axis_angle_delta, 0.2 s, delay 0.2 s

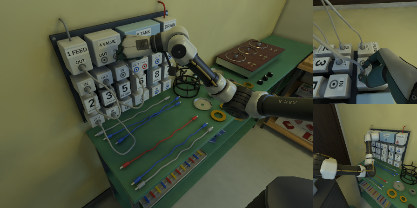R 640 -430 1175, 74 -35 -57, 60 72 34, 2, tips 18 34 124, 20 57 125, 7 45 63, -10 43 56, -22 42 51. Base. Camera 388 119 1481, 15 -73 -67, -98 -21 1

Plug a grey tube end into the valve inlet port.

position: -0.2 0.2 -0.1; rotation: -0.04 -0.05 1.00 8.0; gripper: 0.0; thumb: 0.1 2.4 -0.9; index: 0.0 -2.3 -1.0; middle: 0.0 0.0 0.0; ring: 0.0 0.0 0.0; little: 0.1 0.0 0.1
base: 0.0 0.0 0.0
